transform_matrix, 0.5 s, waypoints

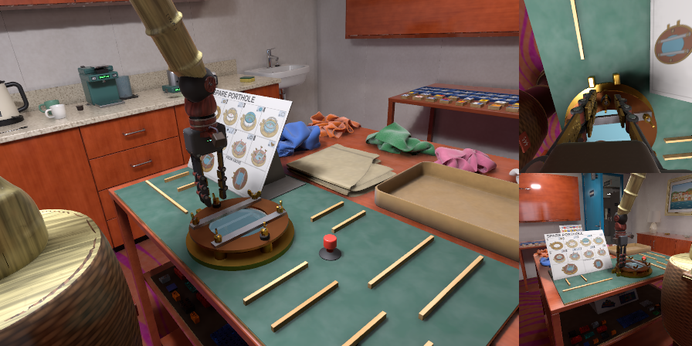R 482 144 89, 0 0 -100, 100 -7 0, 36. Base. Camera 109 -586 487, 53 75 -40, 79 -61 -8
matrix: 0.069 0.998 0.001 0.482 0.998 -0.069 -0.001 0.144 -0.001 0.001 -1.000 0.089; gripper: 0.036
base: 0.000 0.000 0.000

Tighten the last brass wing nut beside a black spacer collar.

matrix: 0.521 0.854 0.005 0.482 0.854 -0.521 -0.004 0.138 -0.001 0.007 -1.000 0.086; gripper: 0.000
